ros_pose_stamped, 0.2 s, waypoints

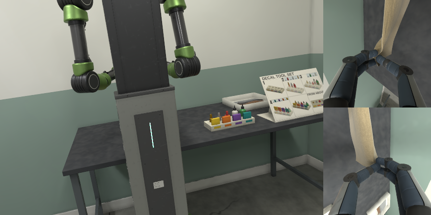R 418 -159 1011, 64 0 -77, 77 0 64, 0, tips 0 -1 140, 12 6 145, -12 3 143. L 416 45 1011, 64 0 -77, -77 0 -64, 0, tips 0 6 141, 12 -7 145, -12 -7 144. Base. Camera -1139 126 1331, 95 -18 -25, -22 -97 -12
right_pose: {position: {x: 0.4175, y: -0.1592, z: 1.0112}, orientation: {x: 0.665, y: 0.665, z: 0.241, w: 0.242}}
right_gripper: {position: 0.0000}
right_thumb: {thumb_x: 0.0000, thumb_y: -0.0011, thumb_z: 0.1404}
right_index: {index_x: 0.0115, index_y: 0.0055, index_z: 0.1446}
right_middle: {middle_x: -0.0115, middle_y: 0.0027, middle_z: 0.1433}
left_pose: {position: {x: 0.4160, y: 0.0453, z: 1.0114}, orientation: {x: -0.665, y: 0.665, z: -0.242, w: 0.240}}
left_gripper: {position: 0.0000}
left_thumb: {thumb_x: 0.0000, thumb_y: 0.0059, thumb_z: 0.1414}
left_index: {index_x: 0.0115, index_y: -0.0067, index_z: 0.1448}
left_middle: {middle_x: -0.0115, middle_y: -0.0067, middle_z: 0.1441}
base: {forward: 0.0000, left: 0.0000, turn_left: 0.000}

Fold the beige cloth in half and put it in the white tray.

right_pose: {position: {x: 0.4170, y: -0.1597, z: 1.0118}, orientation: {x: 0.665, y: 0.664, z: 0.242, w: 0.241}}
right_thumb: {thumb_x: 0.0000, thumb_y: 0.0134, thumb_z: 0.1316}
right_index: {index_x: 0.0115, index_y: -0.0098, index_z: 0.1365}
right_middle: {middle_x: -0.0115, middle_y: -0.0085, middle_z: 0.1375}
left_pose: {position: {x: 0.4157, y: 0.0454, z: 1.0116}, orientation: {x: -0.666, y: 0.664, z: -0.241, w: 0.241}}
left_thumb: {thumb_x: 0.0000, thumb_y: -0.0103, thumb_z: 0.1327}
left_index: {index_x: 0.0115, index_y: 0.0085, index_z: 0.1371}
left_middle: {middle_x: -0.0115, middle_y: 0.0076, middle_z: 0.1372}
base: {forward: 0.0007, left: -0.0372, turn_left: -0.002}
